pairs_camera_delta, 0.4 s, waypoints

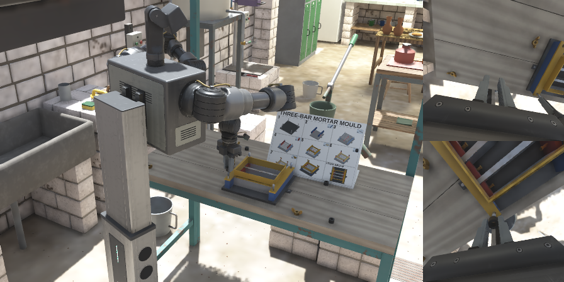R 75 116 1979, -1 90 44, 64 34 -69, 21. L -85 -65 2116, -1 90 44, 88 22 -43, 20. Base. Camera 1933, 1 -90 -43

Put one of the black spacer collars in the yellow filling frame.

R: position x=+1 y=+6 z=+3 grip=-21 | L: position x=+0 y=+0 z=+0 | base forward=+0 left=+0 turn_left=+0.0
